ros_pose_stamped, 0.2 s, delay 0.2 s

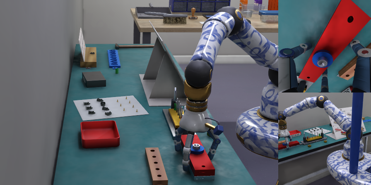R 510 304 18, -1 1 -100, 99 -13 -1, 106, tips 0 -47 146, 59 34 146, -58 34 146. Base. Camera 941 1386 623, -22 -92 -34, -97 23 2
pose: {position: {x: 0.5099, y: 0.3039, z: 0.0183}, orientation: {x: -0.750, y: -0.661, z: 0.001, w: 0.007}}
gripper: {position: 0.1060}
thumb: {thumb_x: 0.0000, thumb_y: -0.0472, thumb_z: 0.1464}
index: {index_x: 0.0587, index_y: 0.0342, index_z: 0.1464}
middle: {middle_x: -0.0585, middle_y: 0.0345, middle_z: 0.1460}
base: {forward: 0.0000, left: 0.0000, turn_left: 0.000}

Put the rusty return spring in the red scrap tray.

pose: {position: {x: 0.5100, y: 0.3041, z: 0.0480}, orientation: {x: -0.750, y: -0.661, z: 0.001, w: 0.007}}
gripper: {position: 0.1049}
thumb: {thumb_x: 0.0000, thumb_y: -0.0470, thumb_z: 0.1464}
index: {index_x: 0.0582, index_y: 0.0343, index_z: 0.1461}
middle: {middle_x: -0.0582, middle_y: 0.0345, middle_z: 0.1460}
